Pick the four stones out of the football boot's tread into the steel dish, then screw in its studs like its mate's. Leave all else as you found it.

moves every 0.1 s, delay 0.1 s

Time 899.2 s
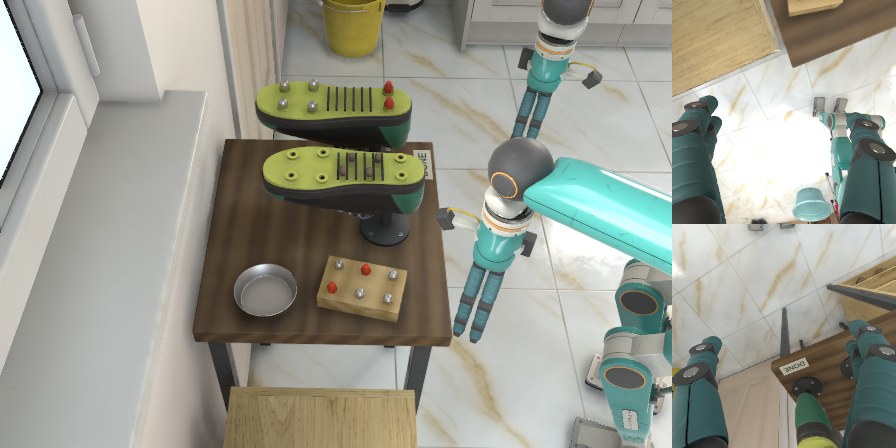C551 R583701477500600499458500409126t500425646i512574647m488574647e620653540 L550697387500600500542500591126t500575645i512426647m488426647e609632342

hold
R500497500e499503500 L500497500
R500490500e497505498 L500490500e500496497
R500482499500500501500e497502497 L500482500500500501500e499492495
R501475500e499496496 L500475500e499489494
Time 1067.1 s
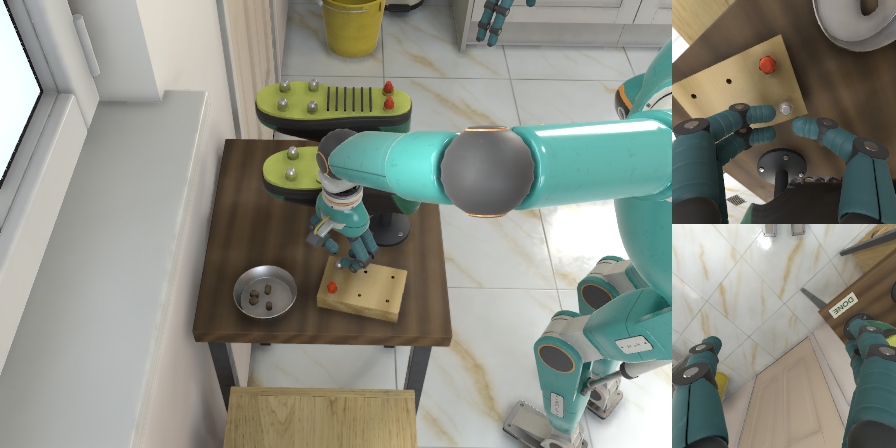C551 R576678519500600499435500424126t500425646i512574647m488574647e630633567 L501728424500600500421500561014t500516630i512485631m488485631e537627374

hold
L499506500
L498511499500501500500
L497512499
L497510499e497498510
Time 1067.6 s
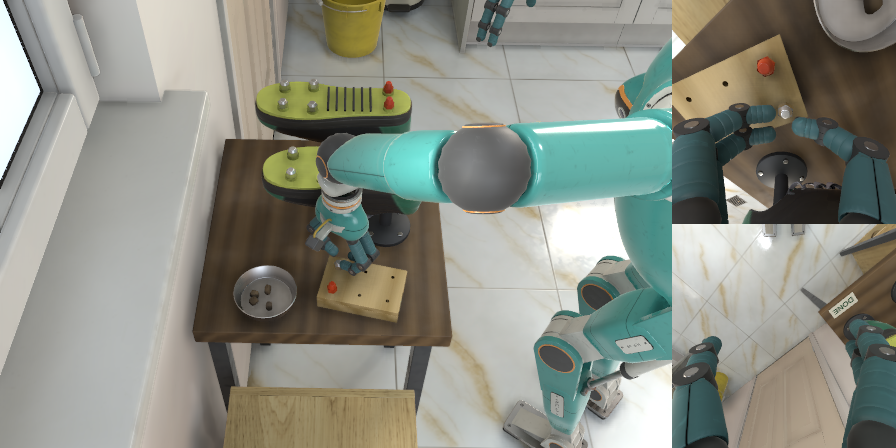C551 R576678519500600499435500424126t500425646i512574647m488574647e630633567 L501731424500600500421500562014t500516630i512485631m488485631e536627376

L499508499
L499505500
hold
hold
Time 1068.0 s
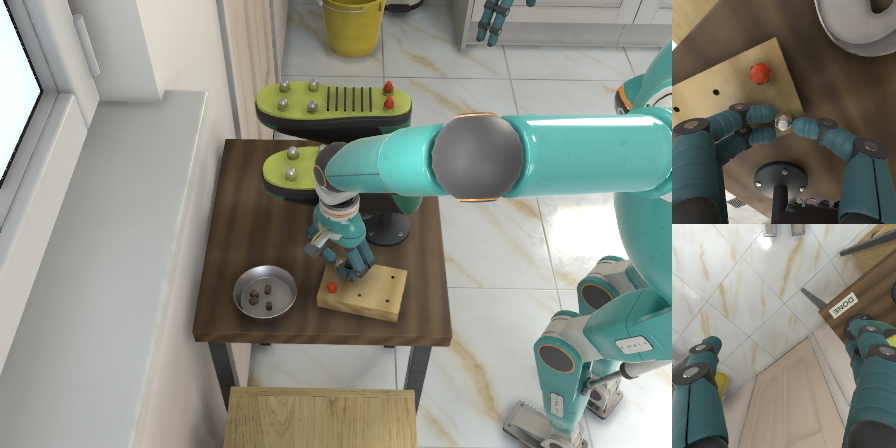C551 R576678519500600499435500424126t500425646i512574647m488574647e630633567 L500734424500600500421500562014t500516630i512485631m488485631e535627379

hold
Lt500495500i500505500m500505500
hold
Lt500495500i500505500m500505500
Lt500501500i500505500m500506500
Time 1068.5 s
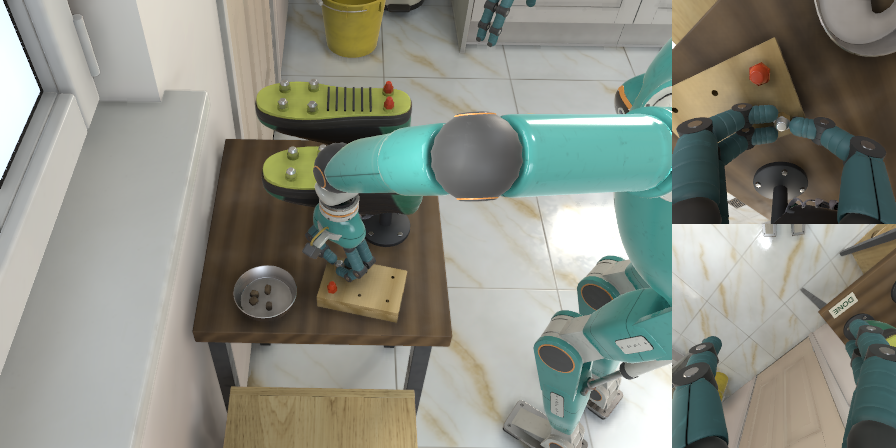C551 R576678519500600499435500424126t500425646i512574647m488574647e630633567 L500735424500600500421500562008t500513630i512488631m488488631e535627379

Lt500502499i500506499
Li500501499m500506499
Lt500496498i500502498m500502498
Lt500492496i500503497m500503497
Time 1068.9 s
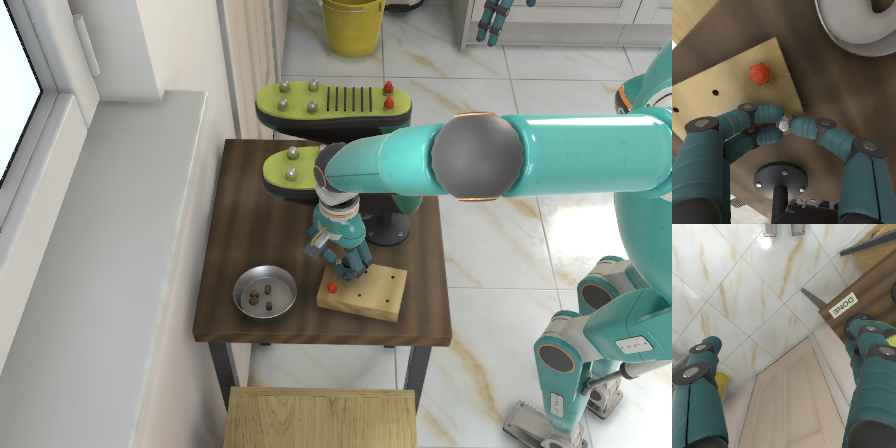C551 R576678519500600499435500424126t500425646i512574647m488574647e630633567 L500734424500600500421500562006t500515630i512491631m488492632e535627379

hold
Lt500494497
L500499500i500505498
L500498500m500505497
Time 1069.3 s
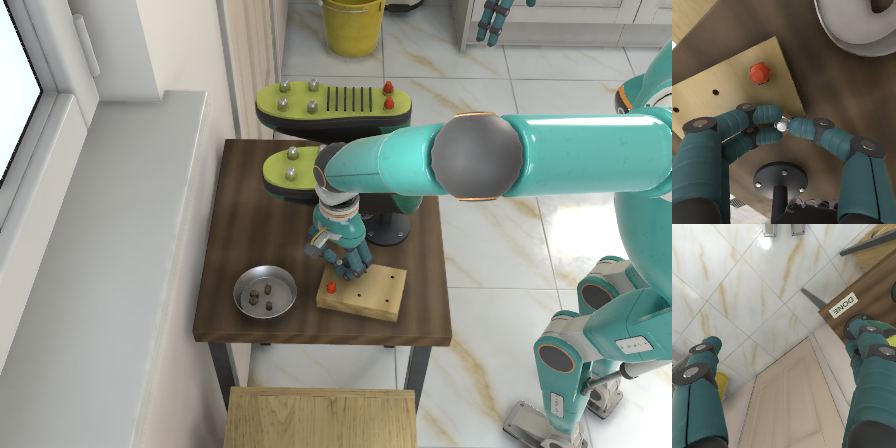C551 R576678519500600499435500424126t500425646i512574647m488574647e630633567 L500734424500600500421500562005t500513629i512490631m488491631e535627379

L500495500
L501492500i500505497
L500488500
L500484500
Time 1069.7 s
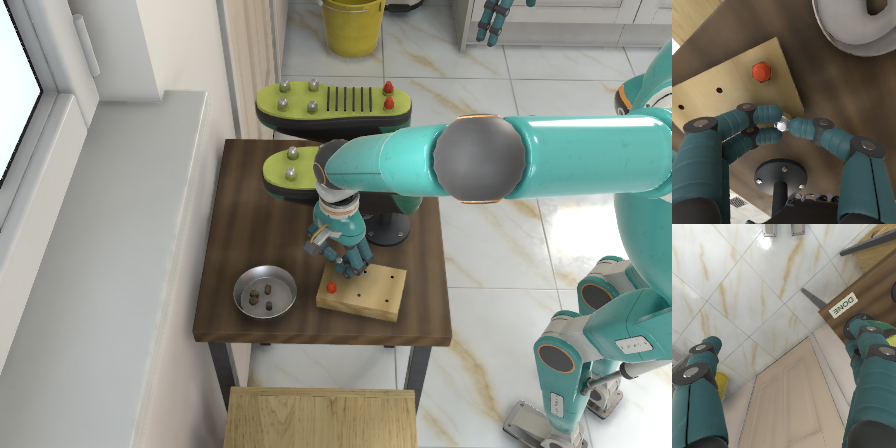C551 R576678519500600499435500424126t500425646i512574647m488574647e630633567 L500732424500600500421500562004t500513629i512490631m488491631e536626378

L500486500
hold
L500499500
hold
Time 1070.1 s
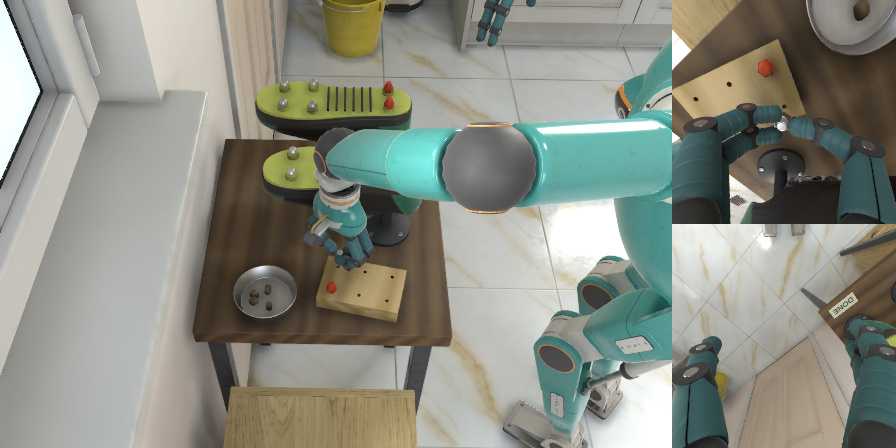C551 R576678519500600499435500424126t500425646i512574647m488574647e630633567 L500727424500600500421500562004t500513629i512490631m488491631e537626375

hold
L500487500500487500500
L500472499500473500500
L500461499500460500500
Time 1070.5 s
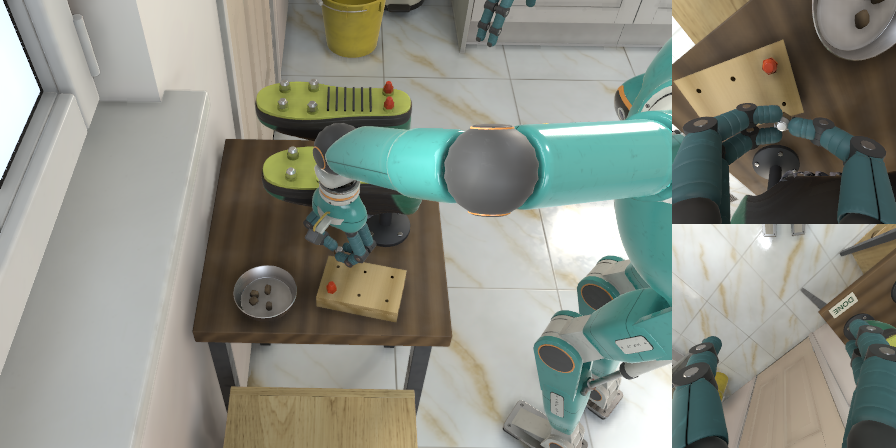C551 R576678519500600499435500424126t500425646i512574647m488574647e630633567 L500723424500600500414500551004t500513629i512490631m488491631e538626374

L500456499500450500500
L499452500500445500500t500494497i500506496m500506496
L498453503499444500500
L494459513499444499500
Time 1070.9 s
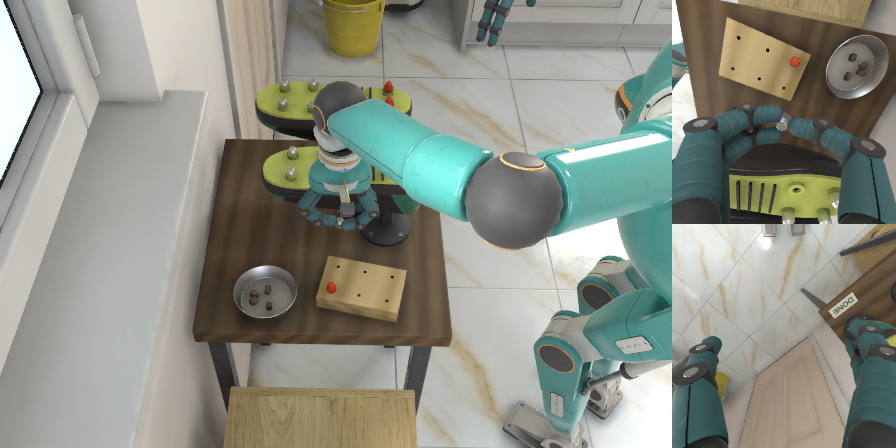C551 R576678519500600499435500424126t500425646i512574647m488574647e630633567 L500704423499600500402500480004t500513629i512490631m488491631e542627364

L490468525500444500500
L487482534500445500500e489478537
L485494537500445500500e488480544
L486501534500444500500e490484543
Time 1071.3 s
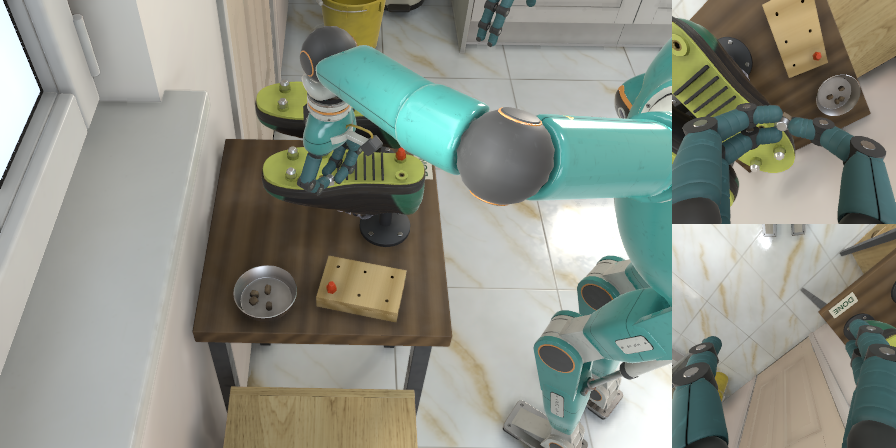C551 R576678519500600499435500424126t500425646i512574647m488574647e630633567 L496693432500600500439500421004t500513629i512490631m488491631e540620373

L489503527500446500500e494488535
L494507515500454500500e496494522
L497509507500466500500e498498511
L499507501500481500500
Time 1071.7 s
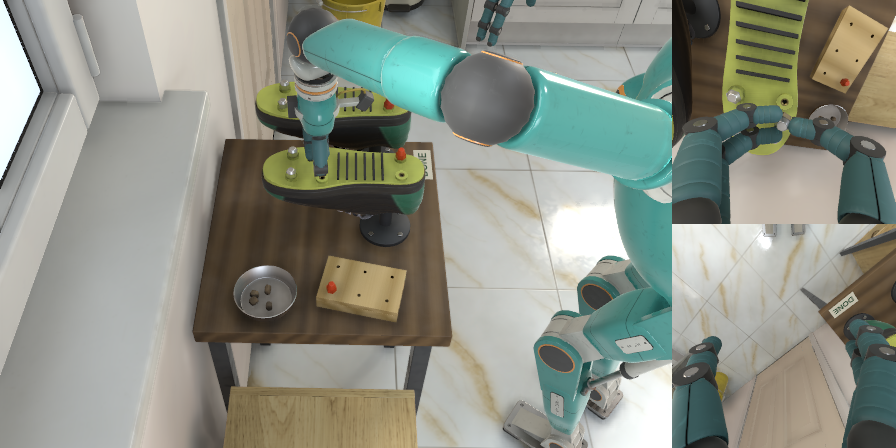C551 R576678519500600499435500424126t500425646i512574647m488574647e630633567 L492695444500600499518499402004t500513629i512490631m488491631e537615388

hold
hold
L503504499503497501500
L506509499505493501500
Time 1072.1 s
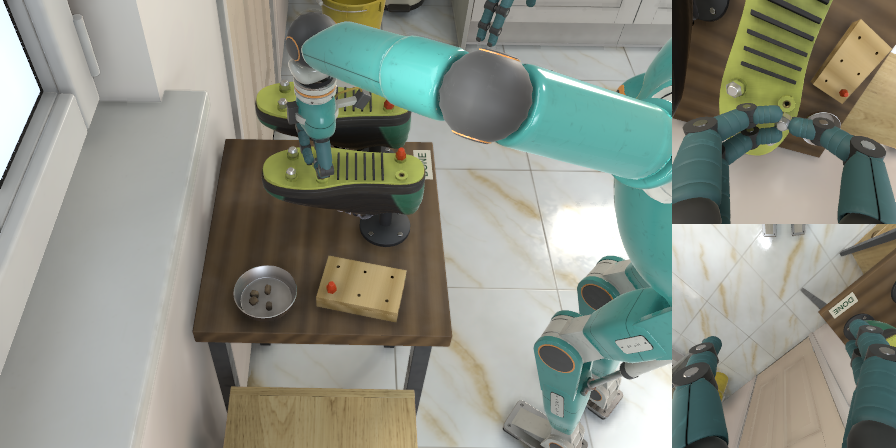C551 R576678519500600499435500424126t500425646i512574647m488574647e630633567 L492696445500600500528500404004t500513629i512490631m488491631e537615389

L505510499504492501500
L502508499502494500500
L500507500500496500500
L500505500500500500500
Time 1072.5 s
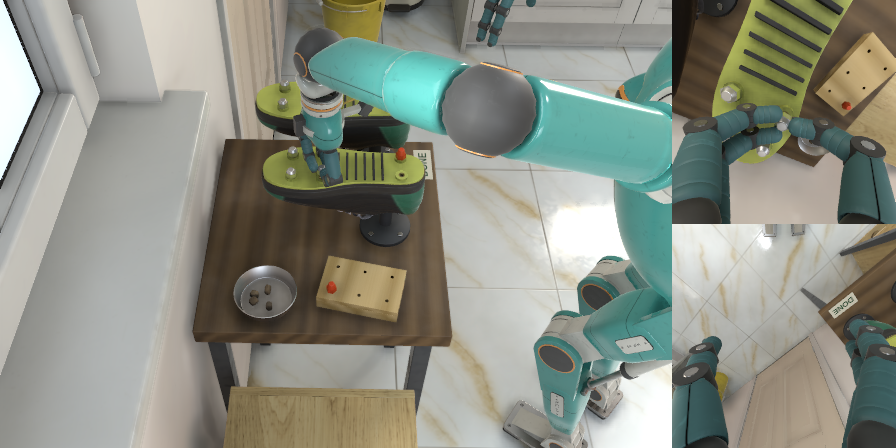C551 R576678519500600499435500424126t500425646i512574647m488574647e630633567 L493700444499600505538505408004t500513629i512490631m488491631e537616386

L500503500500508500500
L500501499500518500500
L500500500500532500500
L500500500500544500500
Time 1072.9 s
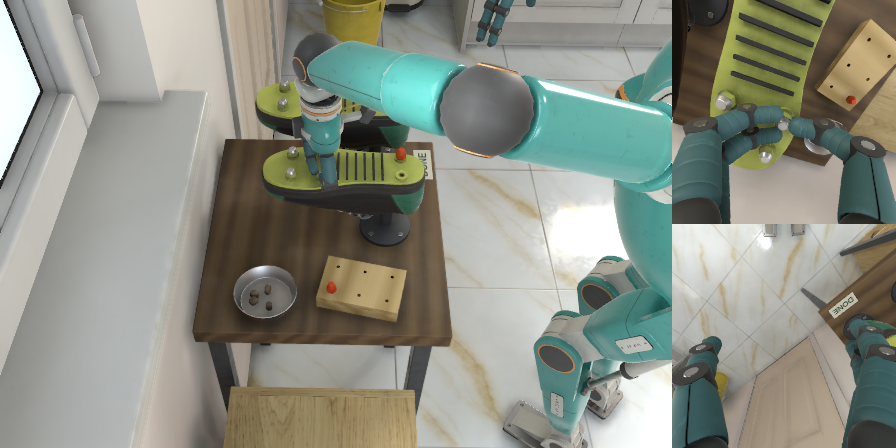C551 R576678519500600499435500424126t500425646i512574647m488574647e630633567 L493701444500600505520505402004t500513630i512491630m488491631e537617386

L500500500500551500500e497506501
L500500500500554500500
L500500500500556500500
L499500500499556500500
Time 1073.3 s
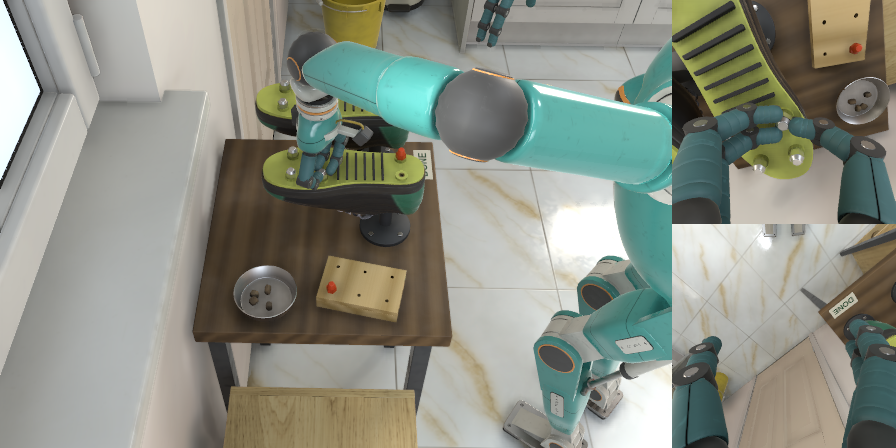C551 R576678519500600499435500424126t500425646i512574647m488574647e630633567 L493701444503600504448505415004t500513630i512491630m488491631e536619386

L499500500499556501500
L499500500500556501500e498505500
L499500500500556501500
L499500500500556501500
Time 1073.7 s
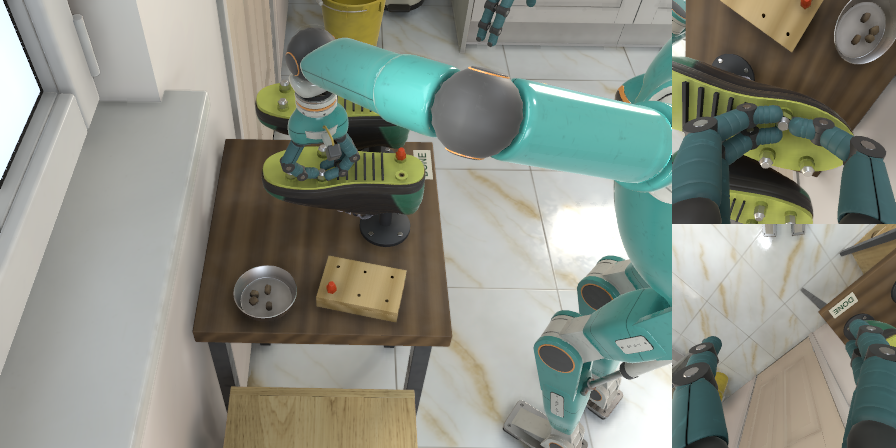C551 R576678519500600499435500424126t500425646i512574647m488574647e630633567 L493701444504600500402504481004t500513630i512491630m488491631e535620388

L499500500501556501500
L499499500501556501500
L499499500501556501500e500504494
L499499500501556501500
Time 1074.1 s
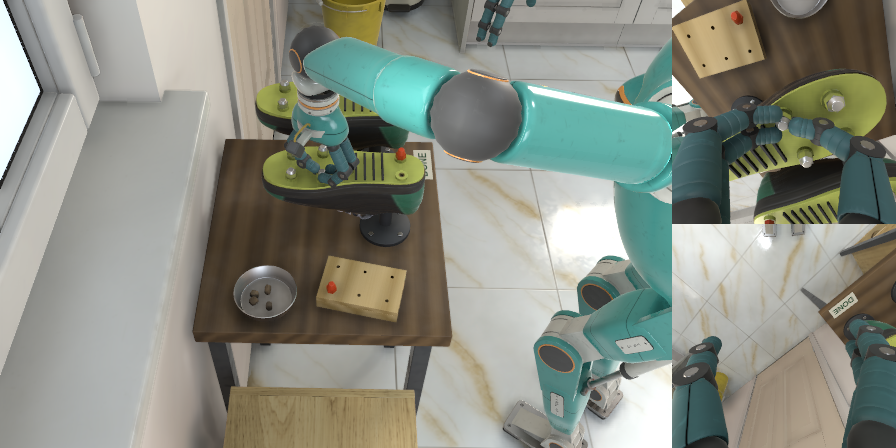C551 R576678519500600499435500424126t500425646i512574647m488574647e630633567 L493701444501600498420502560004t500513630i512490630m488491631e535620388

L499499500502556501500t500493497i500507497m500507496
L499499500502556500500
L500499500501556500500
L500499500500556500500e499504498
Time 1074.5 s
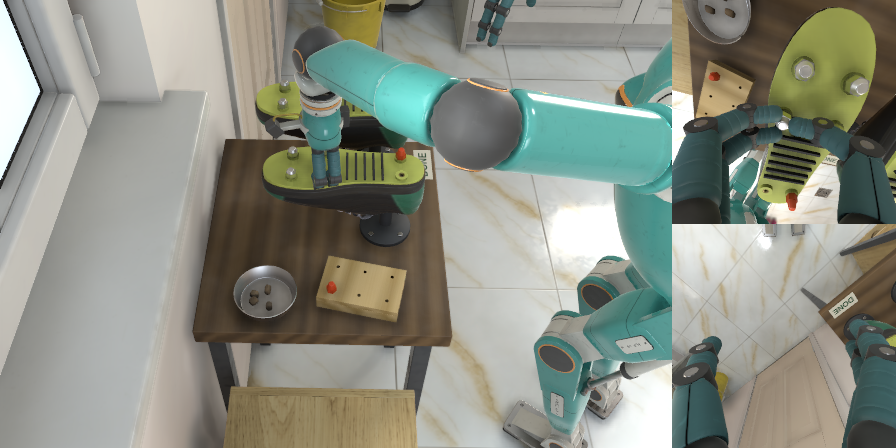C551 R576678519500600499435500424126t500425646i512574647m488574647e630633567 L493701444500600500490500599004t500512630i512490631m488491631e535622386

L500499500500556500500
L500500500501556500500
L500500500501556499500
L500500500500557499500
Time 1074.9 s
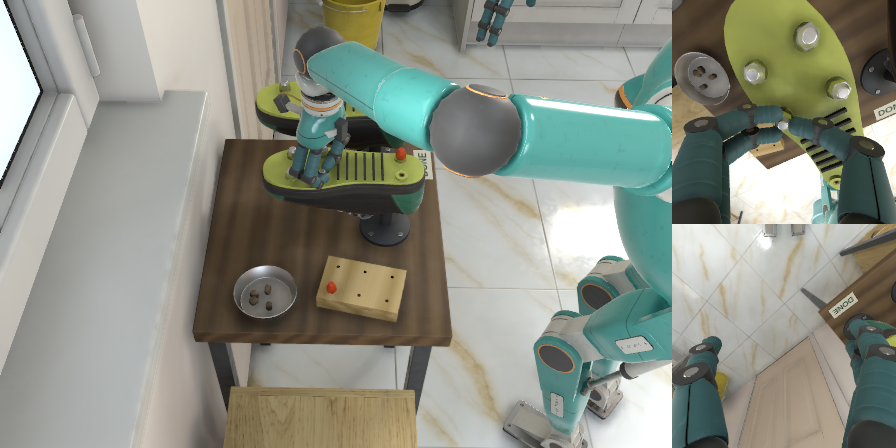C551 R576678519500600499435500424126t500425646i512574647m488574647e630633567 L493701444500600500567500575004t500512630i512491631m488491632e535623385

L500500500500556500500
L500500500500556500500
L500500500500556500500
L500500500500556500500
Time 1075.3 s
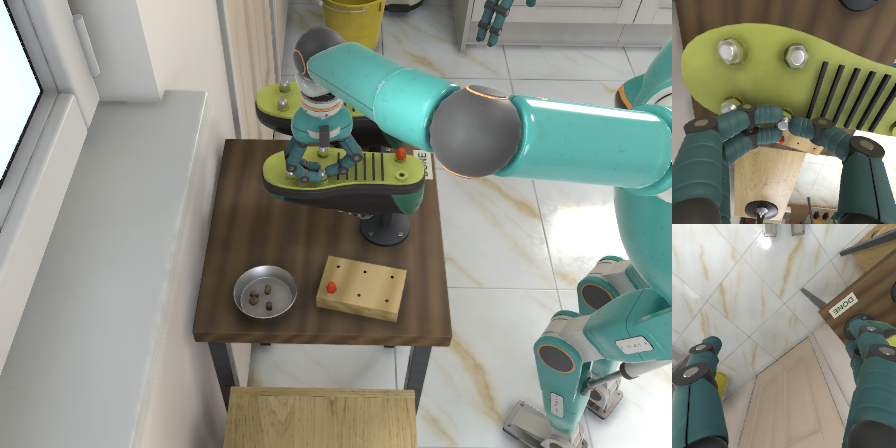C551 R576678519500600499435500424126t500425646i512574647m488574647e630633567 L493701444500600500600500501004t500512630i512491631m488491632e535623385

L500500499500554500500
L500500499500548500500
L500500500499529499500
L500500500499511499500
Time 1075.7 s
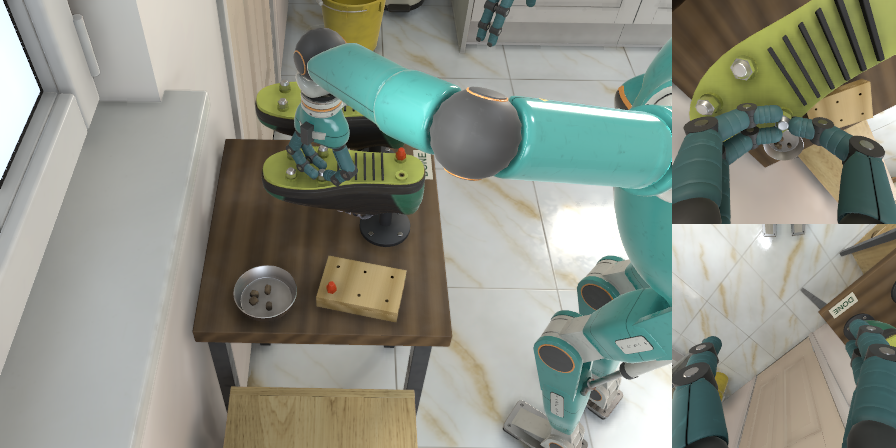C551 R576678519500600499435500424126t500425646i512574647m488574647e630633567 L493701444500600500576501434004t500512630i512491631m488491632e535623384

hold
hold
L500499500500499500500t500495497i500505497m500506496
Lt500498499i500502499m500502499
L500499500500498500500t500501500i500499500m500499500
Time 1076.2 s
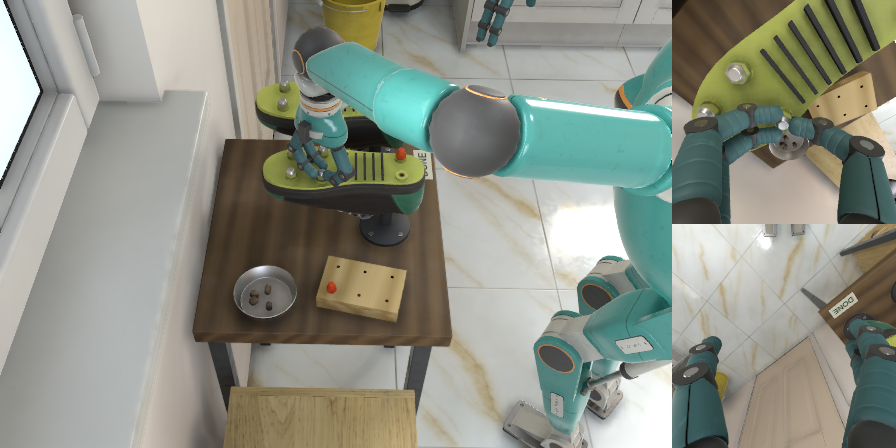C551 R576678519500600499435500424126t500425646i512574647m488574647e630633567 L493701444500600500573500431004t500512630i512491631m488491632e535623385

Lt500502500i500498500m500498500
L500500500500497500500t500504500i500496500m500496500
L500500500500494500500t500505500i500495500m500495500
L500498501500479500500t500502500m500495500e500502498
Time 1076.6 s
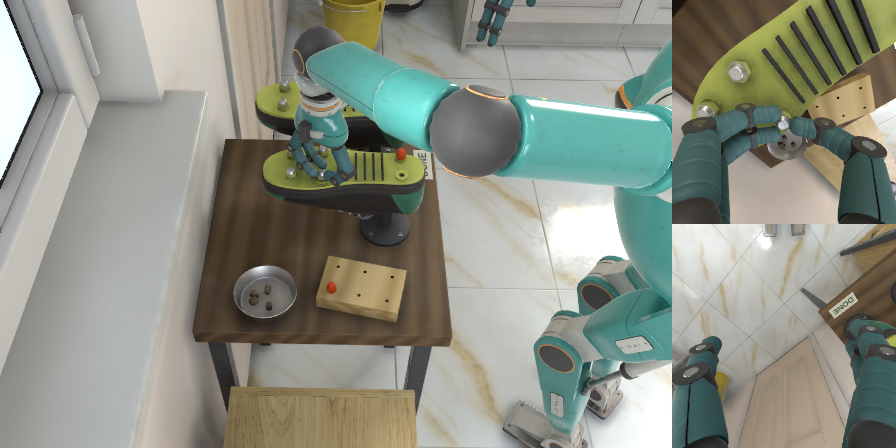C551 R576678519500600499435500424126t500425646i512574647m488574647e630633567 L493701444500600500575500434008t500515630i512489631m488489632e535623385

L500497501500462500500m500497499
L500498500500451501500t500499499
L500499501500447501500
L500500501500445500500
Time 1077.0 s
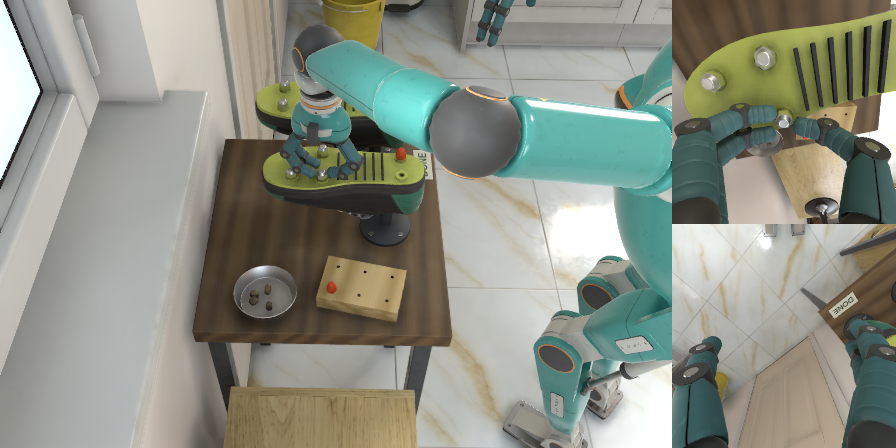C551 R576678519500600499435500424126t500425646i512574647m488574647e630633567 L493700444500600500597500477014t500517630i512485631m488485631e535623385

L499500500500444500500e500500500
L499500500500444500500i500500499
L500501500500443500500
L500500501500444500500
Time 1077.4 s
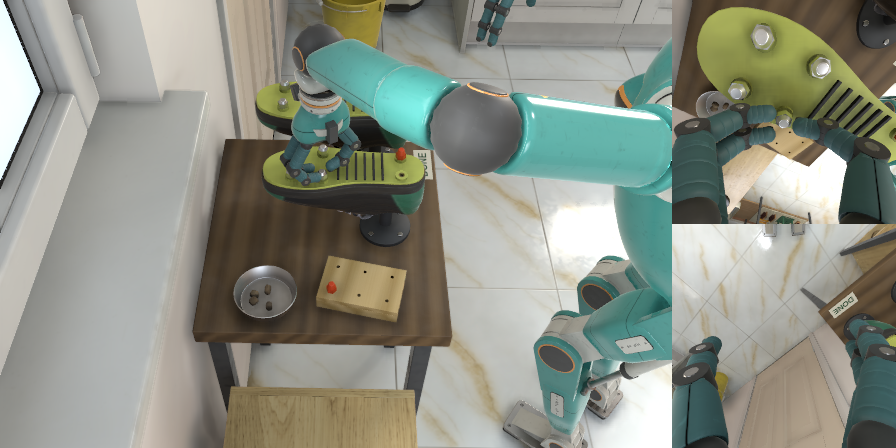C551 R576678519500600499435500424126t500425646i512574647m488574647e630633567 L493700444500600500583500555014t500517629i512485631m488485631e535622385

L500500500500444500500
L500500500500444500500
L500500499500444500500e500500500
L499500499500444500500
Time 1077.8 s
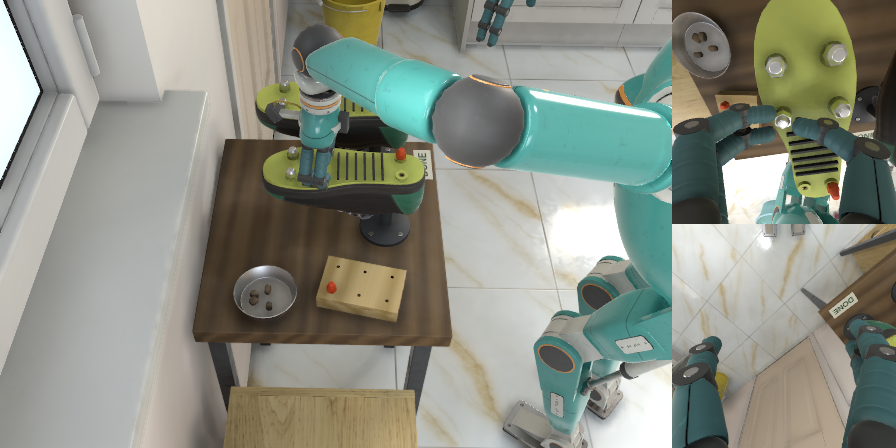C551 R576678519500600499435500424126t500425646i512574647m488574647e630633567 L493700445500600500515500599014t500516629i512485630m488485631e535620386

L499500499500444500500
L500499501500444501500
L501500500499444500500e500498502
L500500500500444500500
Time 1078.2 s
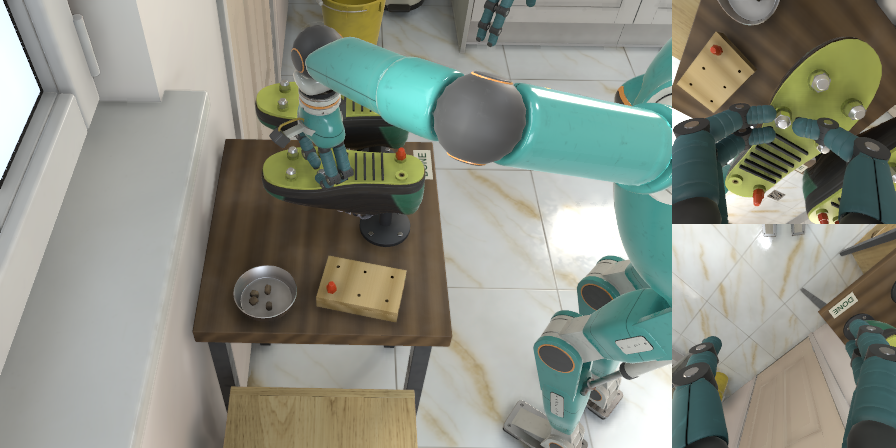C551 R576678519500600499435500424126t500425646i512574647m488574647e630633567 L493700444500600500437499578014t500516629i512485630m488485631e536619386

L500501499500444500500
L500500500500444500500
L500500500500444500500
L500500500500444500500e501498501
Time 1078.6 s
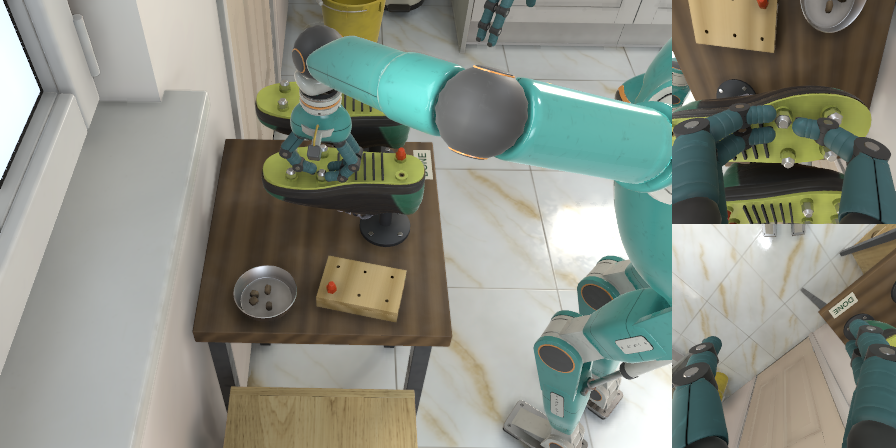C551 R576678519500600499435500424126t500425646i512574647m488574647e630633567 L493700444500600500400500506014t500516629i512485630m488485631e536618387

L501500499500444500500
L501500499500444500500
L500500501500445500500
L501502501500448500500
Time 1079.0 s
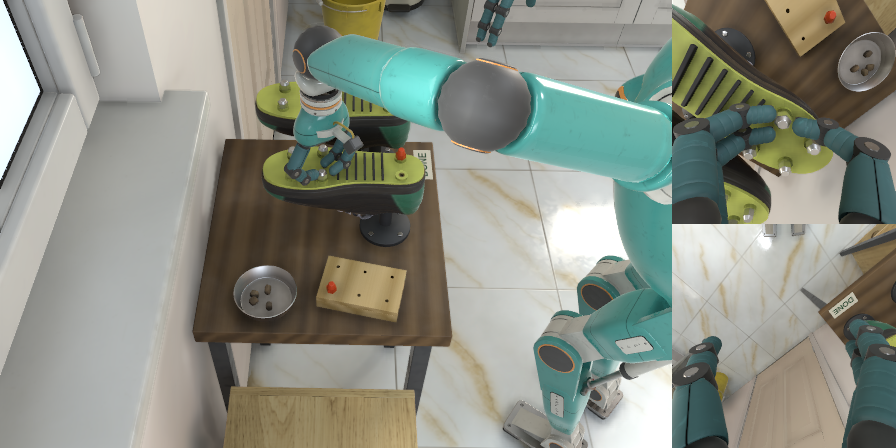C551 R576678519500600499435500424126t500425646i512574647m488574647e630633567 L493700444500600500428500430014t500516629i512485630m488485631e537616388

L500503500500455500500e500498503
L500503500500472500500
hold
hold
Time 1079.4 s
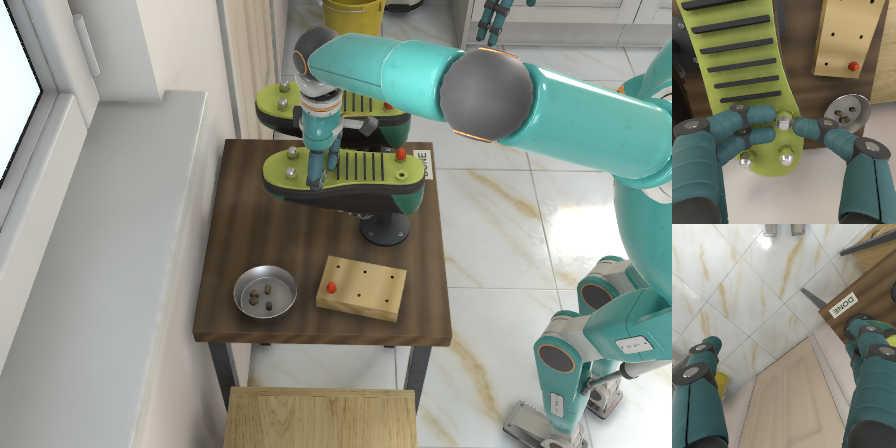C551 R576678519500600499435500424126t500425646i512574647m488574647e630633567 L493701444500600500483500402014t500516629i512485630m488485631e537615390

hold
L500499499500501500500t500496500i500504500m500504500
L500499499500503500500t500495500i500505500m500505500
L500500500500504500500m500505500
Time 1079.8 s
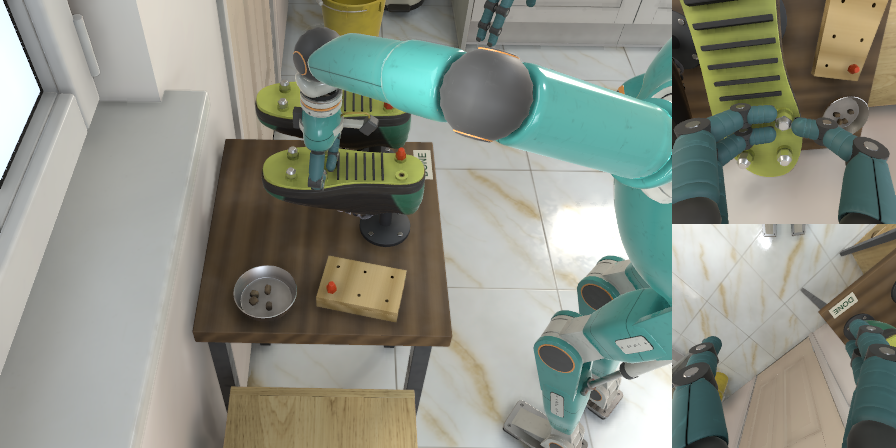C551 R576678519500600499435500424126t500425646i512574647m488574647e630633567 L493701444500600500483500401010t500514629i512487630m488486631e537615390

L500500500500508500500t500501500i500505500m500505500
L500500501500522500500i500505500m500505500
L500500500500538500500i500505500m500501499
L499501499500549500500t500498499i500500499m500501499
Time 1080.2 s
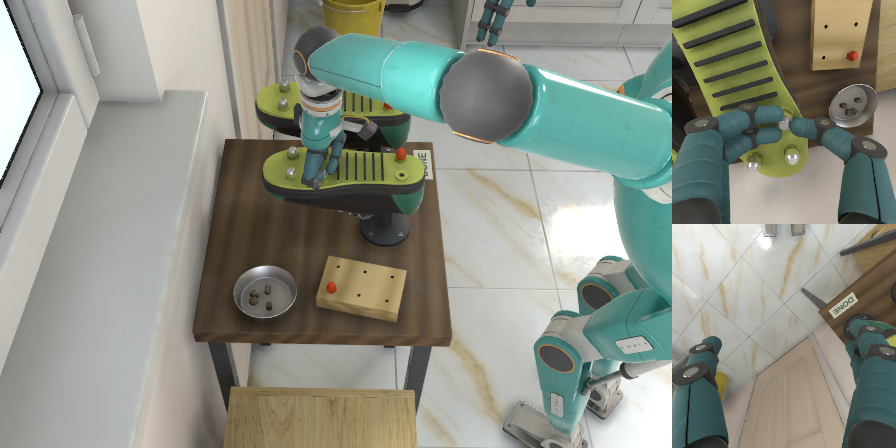C551 R576678519500600499435500424126t500425646i512574647m488574647e630633567 L493701444500600500460500409005t500515629i512492631m488491631e537615389

L499501499500554500500t500494497i500502498m500503497e498506496
L499500500500556500500t500491495i500505496m500507496
L499500500500556500500i500507496
L499500500500556500500t500491496i500508496m500509496e498506497
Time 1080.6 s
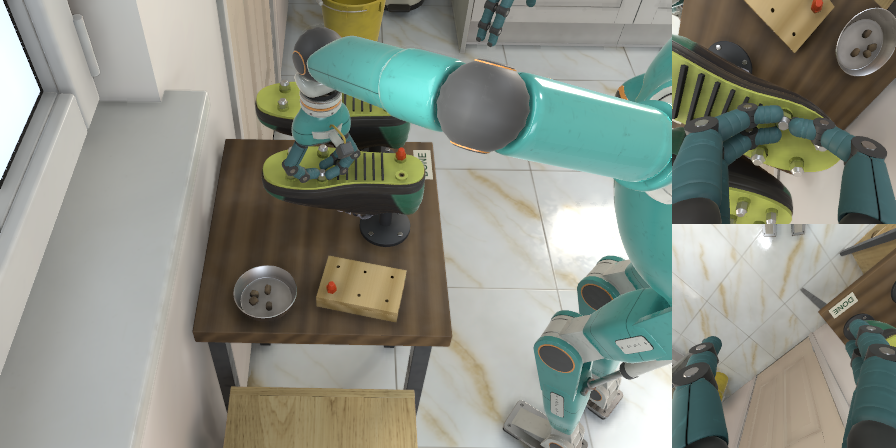C551 R576678519500600499435500424126t500425646i512574647m488574647e630633567 L493701444500600500406500465005t500513629i512491631m488491631e536617388

L499500500500556500500
L500500500500556500500m500509495
L500501500500556500500i500508495
L500501500500556500500
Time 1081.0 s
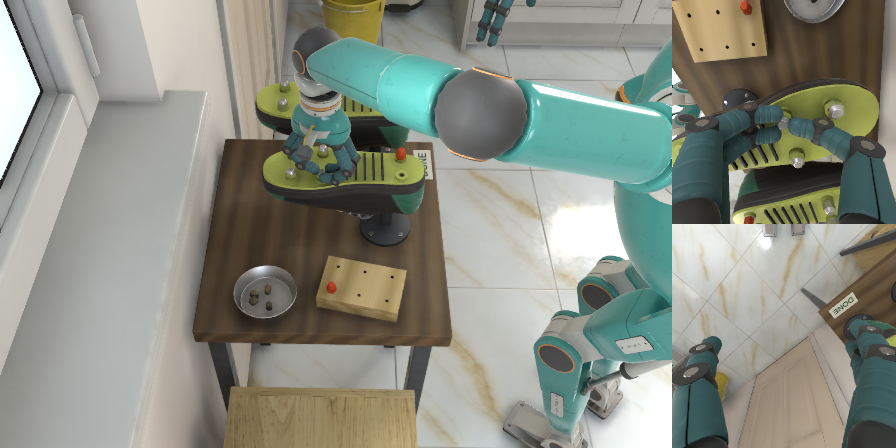C551 R576678519500600499435500424126t500425646i512574647m488574647e630633567 L493701444500600500411500545004t500513629i512491631m488491631e536619387

L500501500500556500500e498505498
L500500500500556500500
L500500500500556500500
L500500500500556500500
